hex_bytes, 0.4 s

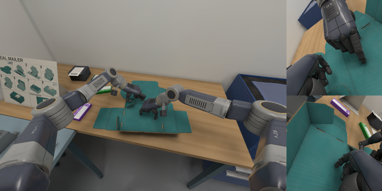R 31 569 410, 0 100 0, -95 0 33, 47, tips 15 7 125, 15 93 126, 6 44 73, -10 41 64, -22 39 59. L -44 552 506, 9 100 0, -100 9 -5, 30, tips 16 -16 107, 16 -78 108, 6 -44 75, -10 -40 66, -22 -39 60. Base. Camera 586, 0 70 71, 100 0 0

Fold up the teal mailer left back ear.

8047FE7FD8008008006FC80080080080080080080080080080080080080080080081278E901800800800AC5800800800800800800800800800800800800800800800800801803
